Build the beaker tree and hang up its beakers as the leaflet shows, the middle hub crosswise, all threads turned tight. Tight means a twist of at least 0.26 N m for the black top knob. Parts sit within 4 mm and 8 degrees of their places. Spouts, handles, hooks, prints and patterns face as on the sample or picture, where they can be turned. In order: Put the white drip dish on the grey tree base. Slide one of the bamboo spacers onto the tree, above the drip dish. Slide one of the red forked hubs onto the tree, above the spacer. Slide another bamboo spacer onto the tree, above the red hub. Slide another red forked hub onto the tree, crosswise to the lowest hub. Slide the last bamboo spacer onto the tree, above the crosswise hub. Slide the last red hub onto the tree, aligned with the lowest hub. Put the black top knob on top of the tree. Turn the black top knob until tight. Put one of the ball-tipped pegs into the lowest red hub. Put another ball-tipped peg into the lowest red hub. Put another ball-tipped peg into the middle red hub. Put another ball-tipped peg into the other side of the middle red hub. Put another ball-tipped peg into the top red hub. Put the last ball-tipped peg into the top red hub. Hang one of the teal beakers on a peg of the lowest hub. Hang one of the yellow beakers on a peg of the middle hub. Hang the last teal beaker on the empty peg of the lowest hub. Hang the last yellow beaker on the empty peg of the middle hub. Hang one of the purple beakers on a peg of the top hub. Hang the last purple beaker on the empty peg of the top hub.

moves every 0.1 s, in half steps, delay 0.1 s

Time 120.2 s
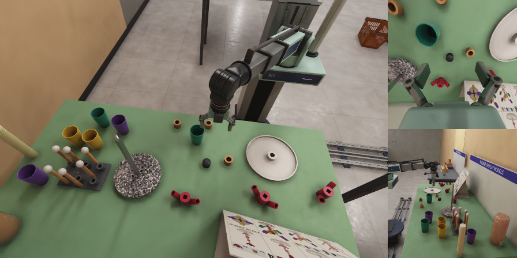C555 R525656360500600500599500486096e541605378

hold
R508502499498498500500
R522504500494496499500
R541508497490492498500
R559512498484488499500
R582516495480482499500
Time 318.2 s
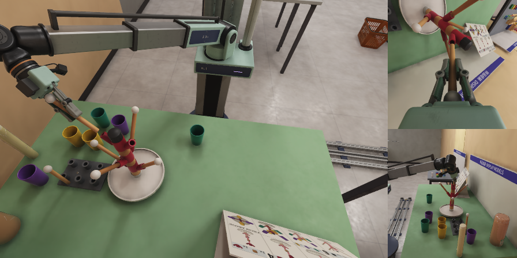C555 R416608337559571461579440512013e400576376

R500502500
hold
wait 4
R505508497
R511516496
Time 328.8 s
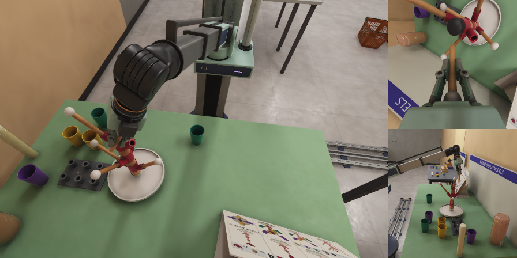C555 R456605313453588495585546525013e489564338

R581514538509498520500
R539528531506500513500
R509530522
R494522511
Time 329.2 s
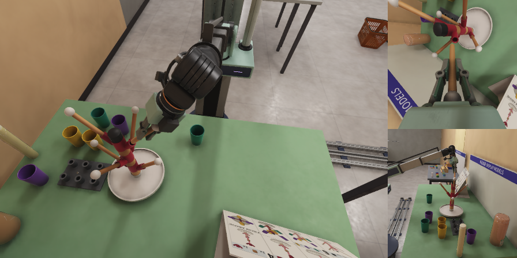C555 R471605318444583498579554528013e508568342

hold
hold
hold
hold
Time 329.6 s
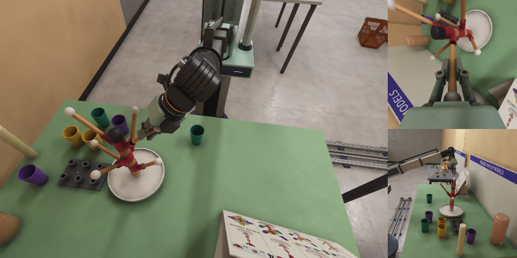C555 R471608320442582498578556529013e508571344

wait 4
R496508501
R491516503
R485524504
R483528505
R481528507
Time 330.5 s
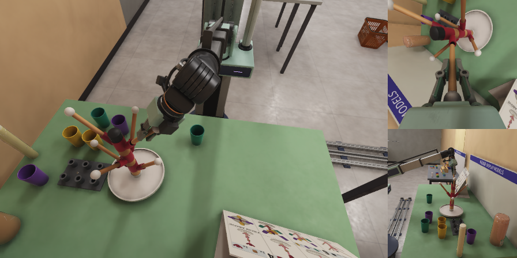C555 R470610320442582498578556529013e507573344

R479528507
R479526507
R474532508502500500500
R472534508
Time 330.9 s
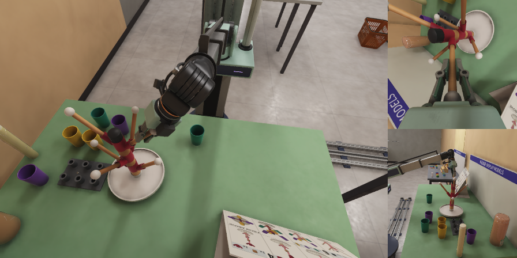C555 R467614321442581498578556529013e505576345

R472534508
R474532508
R477528506
R481522505
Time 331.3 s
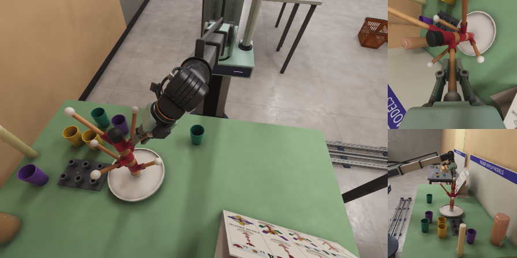C555 R465617322442581499577556529013e502580346

hold
hold
hold
R496504501500500500500
R500500500500500500524
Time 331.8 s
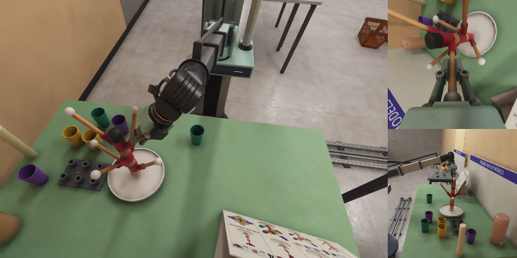C555 R463619322442581499578556529013e501581346

hold
R500500500
hold
R502498498
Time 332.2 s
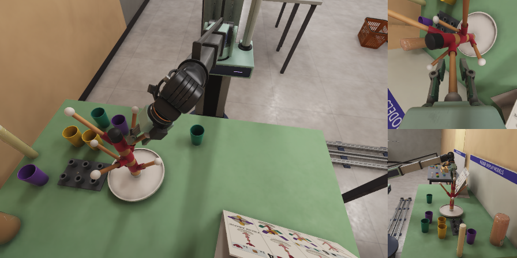C555 R462619323442581499578556529037e501581346

hold
hold
hold
R510488500
R518474501
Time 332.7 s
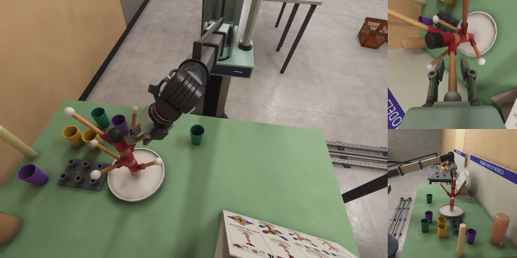C555 R463619322442581499578556529037e501581346

R530458501
R540444503
R554424503
R561412512496500499500
